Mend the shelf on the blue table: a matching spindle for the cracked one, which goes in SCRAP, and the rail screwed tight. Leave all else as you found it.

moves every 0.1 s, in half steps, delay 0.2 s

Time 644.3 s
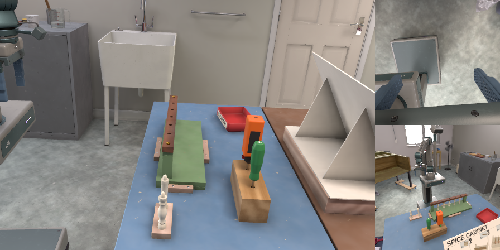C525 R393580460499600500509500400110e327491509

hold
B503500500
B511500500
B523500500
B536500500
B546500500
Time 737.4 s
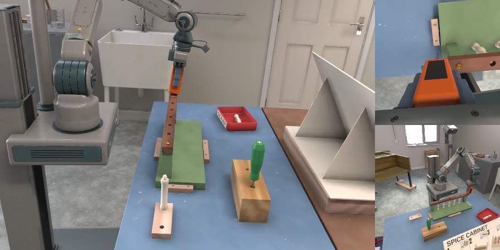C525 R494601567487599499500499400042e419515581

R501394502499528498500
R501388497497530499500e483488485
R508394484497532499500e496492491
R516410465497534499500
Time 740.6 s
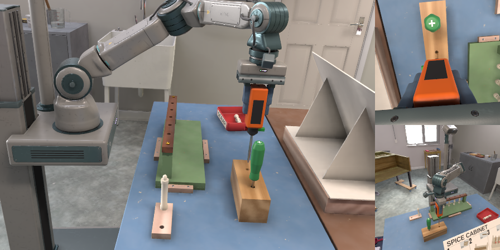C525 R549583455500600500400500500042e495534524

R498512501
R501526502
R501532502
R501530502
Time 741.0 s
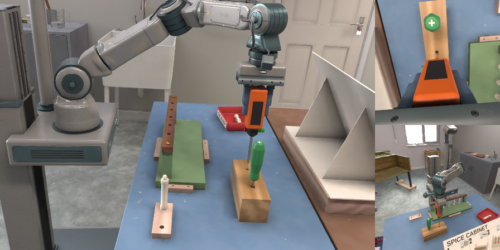C525 R549586455500600500400500500042e495535525

R498536501
R501546502
R501554502e513524512
R500556500
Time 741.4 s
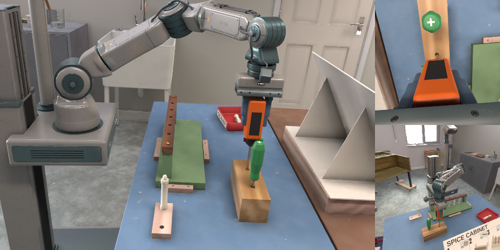C525 R549594455500600500400500500042e496537526

R498548501
R497532499500500500524
R498516501
hold
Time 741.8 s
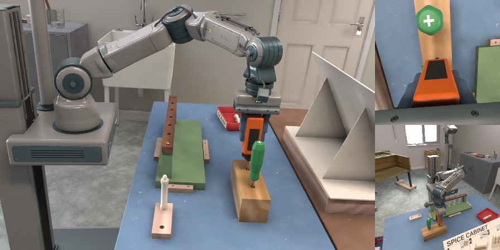C525 R549604456500600500400500500060e498541528

hold
hold
hold
hold
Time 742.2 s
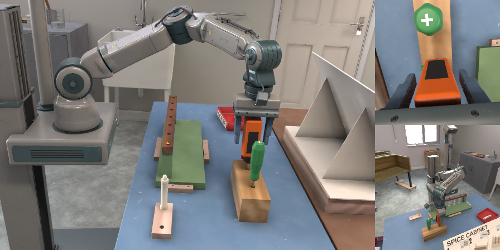C525 R549605456500600500400500500066e498541528

hold
R500482500
R500460500
R499430498
R497408499e484472487
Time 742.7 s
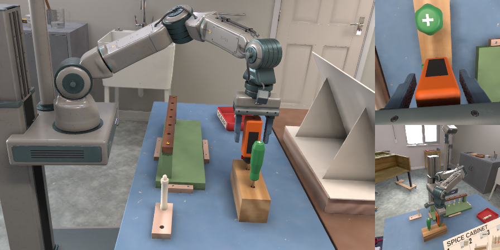C525 R549601456500600500400500500066e498540528

R489394500e480466489
R472398500
R437424499
R409456498
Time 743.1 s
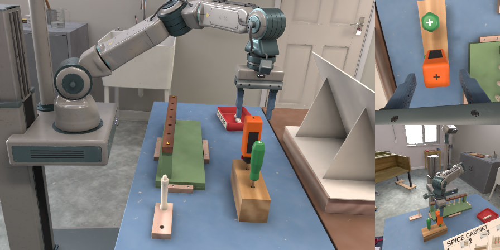C525 R546581455500600500400500500066e493532526

R405476500e461460537
R420484500
R444490499
R462492498
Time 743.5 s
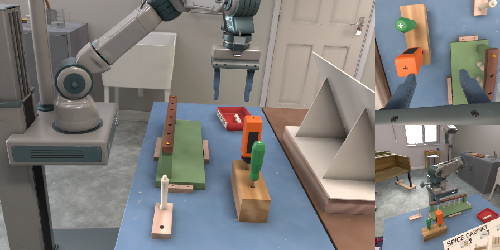C525 R529575456501600500400501500066e485523532

hold
R496500500
hold
hold
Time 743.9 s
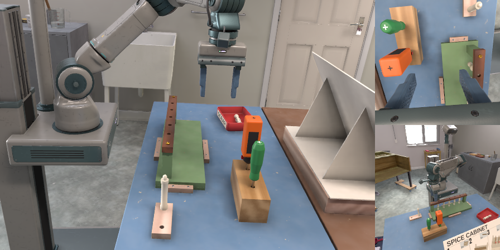C525 R524574455500600500400500500066e483521533

hold
hold
hold
hold
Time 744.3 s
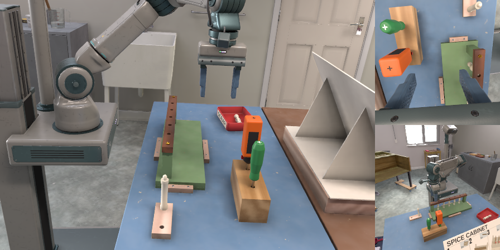C525 R524574455500600500400500500066e483521533

hold
hold
hold
hold
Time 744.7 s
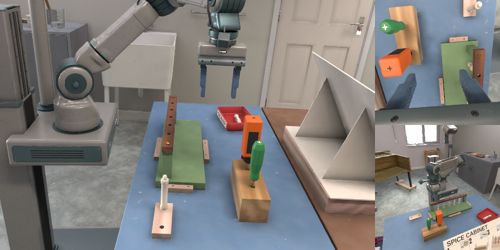C525 R524574455500600500400500500066e483521533

done
